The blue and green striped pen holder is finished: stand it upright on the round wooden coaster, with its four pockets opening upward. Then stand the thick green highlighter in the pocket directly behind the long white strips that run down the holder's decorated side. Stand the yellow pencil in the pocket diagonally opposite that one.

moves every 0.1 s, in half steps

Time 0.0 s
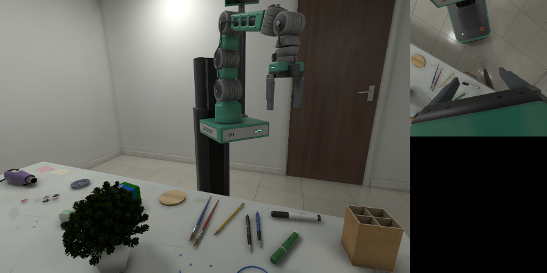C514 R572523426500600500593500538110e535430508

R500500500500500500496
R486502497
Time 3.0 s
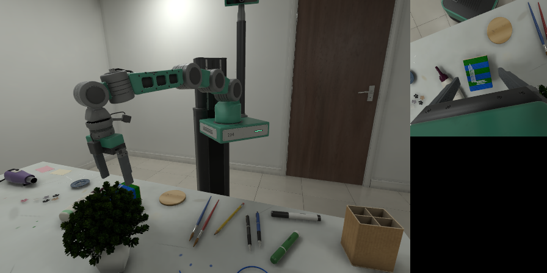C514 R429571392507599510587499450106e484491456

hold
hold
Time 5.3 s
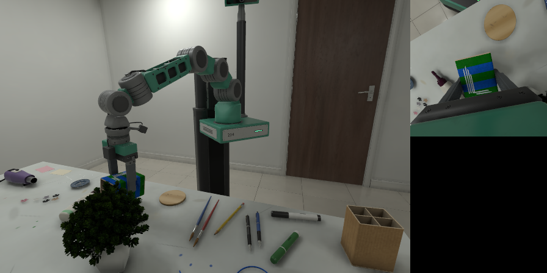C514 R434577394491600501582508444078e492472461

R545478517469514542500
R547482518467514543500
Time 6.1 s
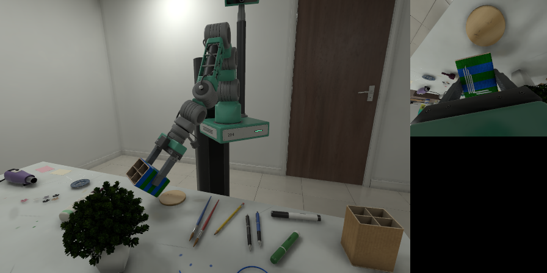C514 R453574401440572467563517424078e519452473

R551510517460508538500
R551510517458506538500
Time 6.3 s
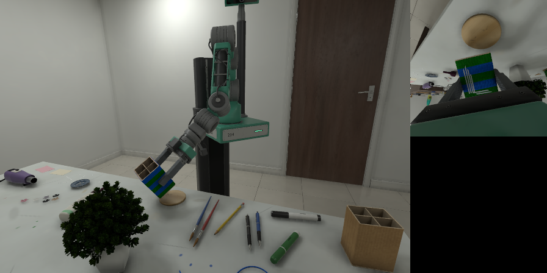C514 R458575403430560460558515420078e524456469

R546510515458506538500
R542510514458504538500
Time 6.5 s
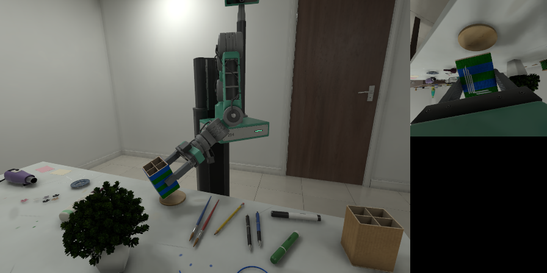C514 R463576405424545454556510418078e531465464

R535508509459502536500
R527506508463502531500
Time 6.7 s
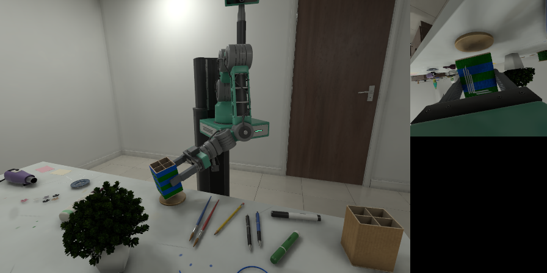C514 R466577406419530450554506416078e538477459

R517506506472502524500
R509504504481500516500
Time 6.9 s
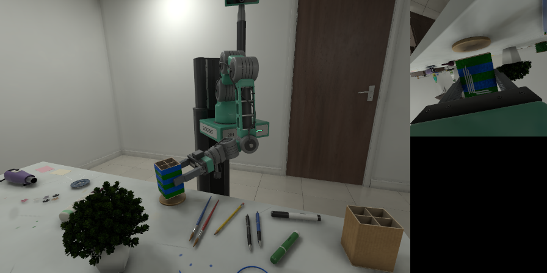C514 R468577406417518448553502415078e542488456

R503502503490500509500
hold
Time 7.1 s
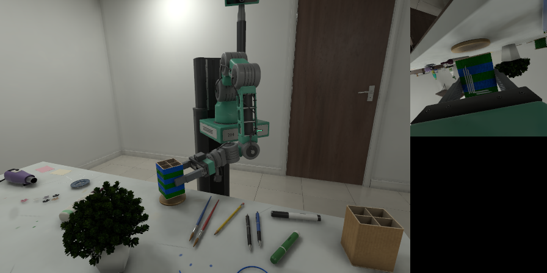C514 R469577407416512447554500416078e543493456

hold
R500500500
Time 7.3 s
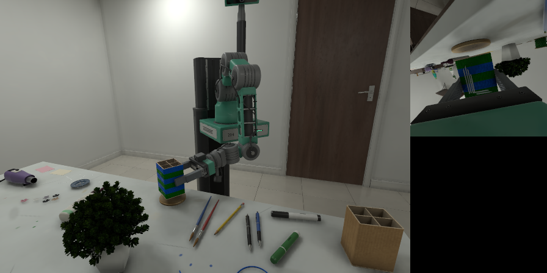C514 R469577407416512447553500415078e543493456

hold
R500504500
R500512500
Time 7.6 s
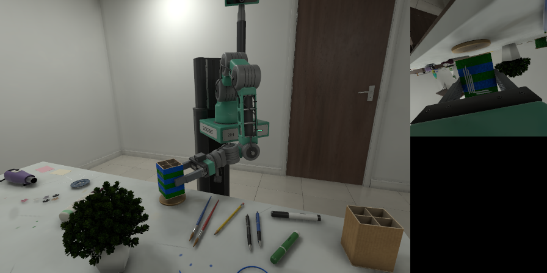C514 R469578407416512447553500415078e543494456

R500518500
R500520500
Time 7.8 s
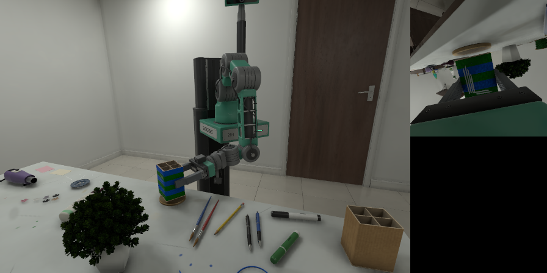C514 R469580407416512447553500415078e543495455

R500516500
R500510500
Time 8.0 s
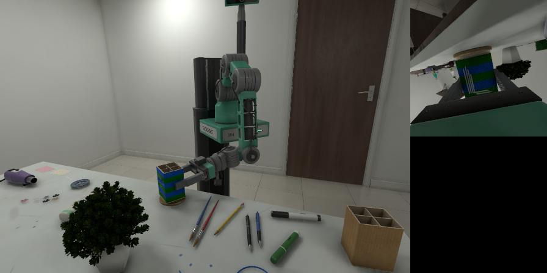C514 R469581407416512447553500415078e543497455

R500506500
R500504500
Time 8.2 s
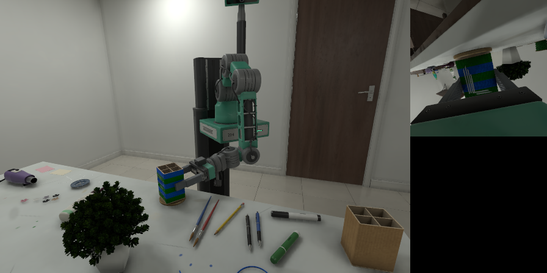C514 R469582407416512447553500415078e543498455

R500504500500500500522
hold
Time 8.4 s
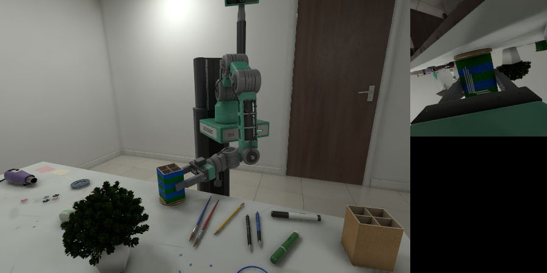C514 R469582407416512447553500415078e543498455

R500502500
hold
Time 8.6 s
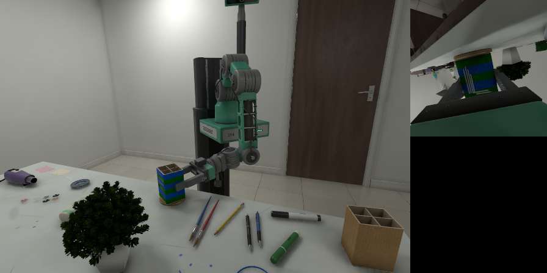C514 R469582407416512447553500415083e543498455

hold
hold
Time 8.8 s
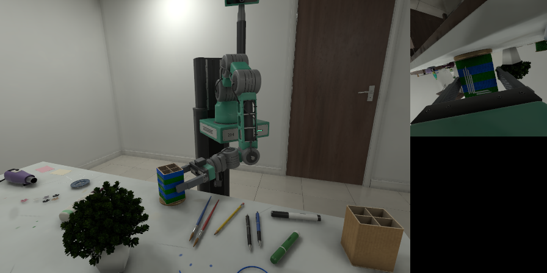C514 R469582407416512447553500415100e543498455

hold
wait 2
R509480505
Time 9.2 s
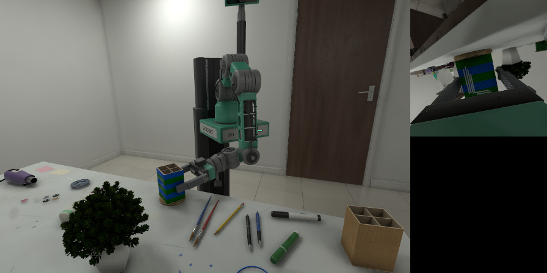C514 R469582407416512447553500415100e543498455

R520456514
R537424522
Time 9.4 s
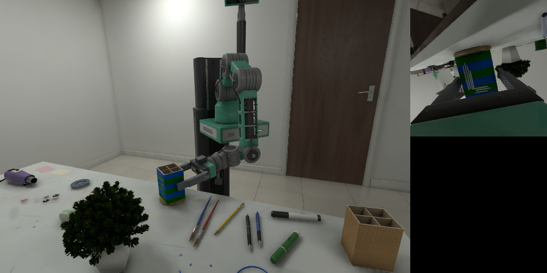C514 R470579408416512447553500415100e545495456

R547406528
R562402517501500496500
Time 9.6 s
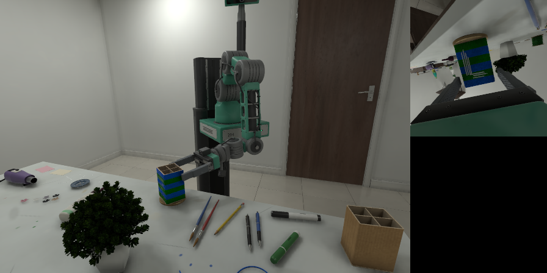C514 R475570410416512447554500416100e548486460

R572416501505500493500
R586450470513500483500
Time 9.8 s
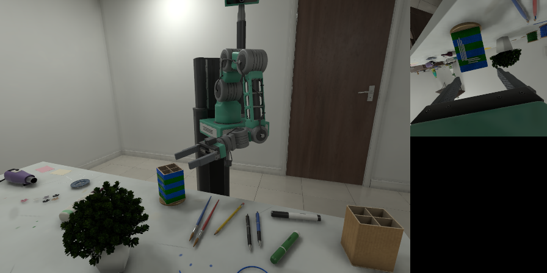C514 R481562411417515447554500416100e552476465

R597482447523500472460
R604508428530498464460
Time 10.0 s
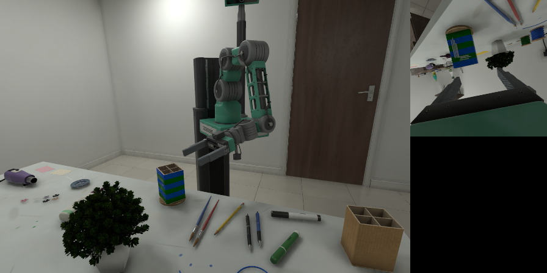C514 R490560406418524448554501416100e553467470

R606520422532496461460
R607526420531496463500
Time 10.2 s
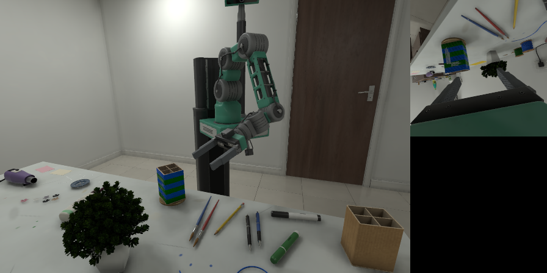C514 R500561399422539451555503416100e553461472

R605528420529496462500
R602532421527494463460
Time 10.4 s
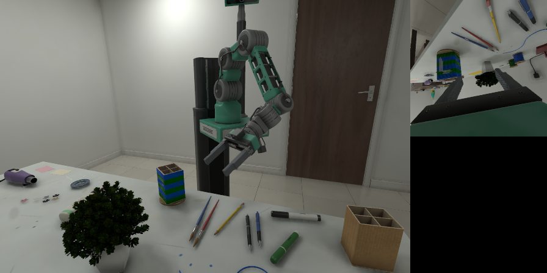C514 R510564392428553454556504417085e553459472

R600534422527494463460
R602538421526494465460
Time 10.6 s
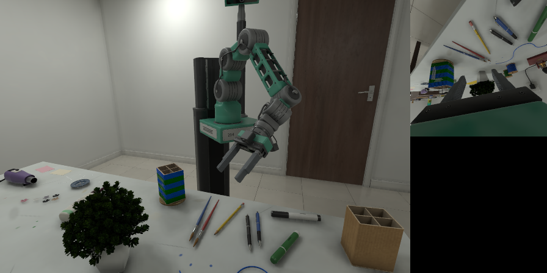C514 R519567384436564458558505419067e553459470

R602538421526494465465
R601542425527494463500
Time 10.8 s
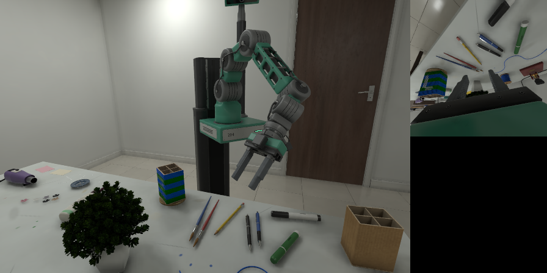C514 R529571377444574463560505420051e554461466

R600544426527494461500
R599548428528494459500
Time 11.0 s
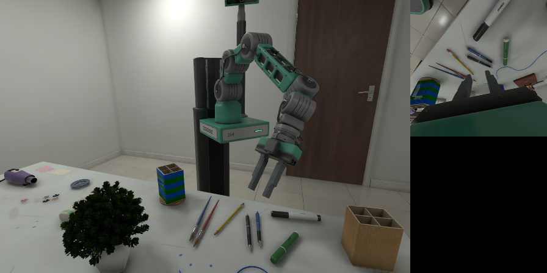C514 R539575370455584469562505422033e554465461

R595552433529494457500
R582548445526494459500
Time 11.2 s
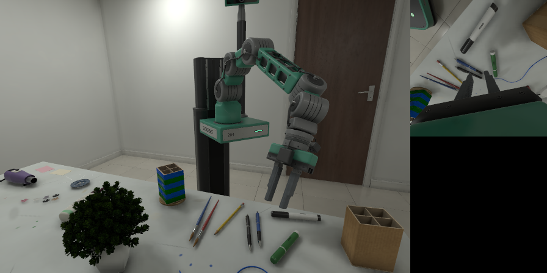C514 R548579363467591477564504423032e554471455

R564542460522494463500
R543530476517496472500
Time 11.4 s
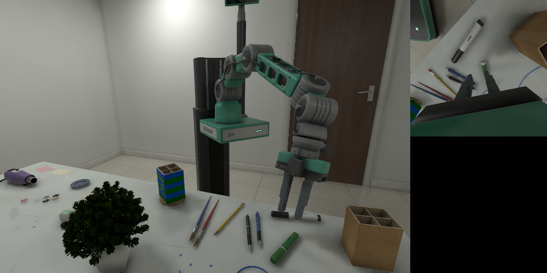C514 R555583359478596484566502425032e553478450

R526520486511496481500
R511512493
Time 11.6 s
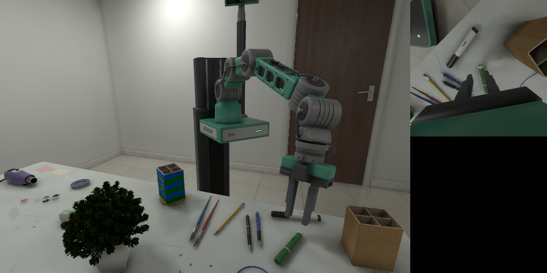C514 R558585357485598488567501426032e551481448

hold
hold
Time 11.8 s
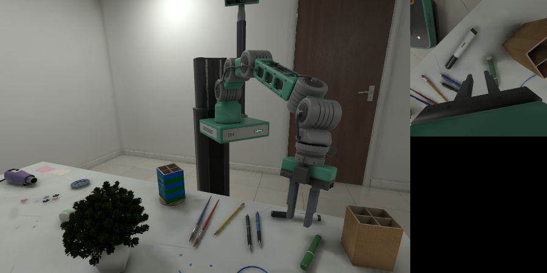C514 R559586357487598489567501426032e551482447

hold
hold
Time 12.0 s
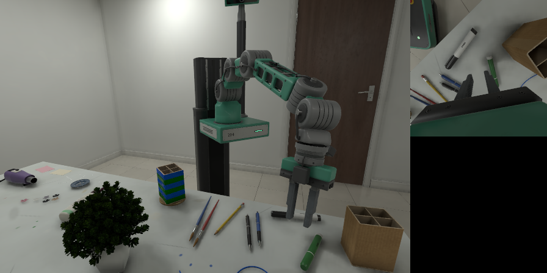C514 R559586357487598488567500426032e551482448

hold
R516486502496498494500
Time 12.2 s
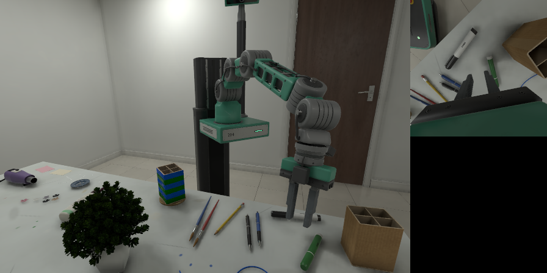C514 R559586357487598488567500426032e551482448

R536474501489494489497
R552474498483490483500
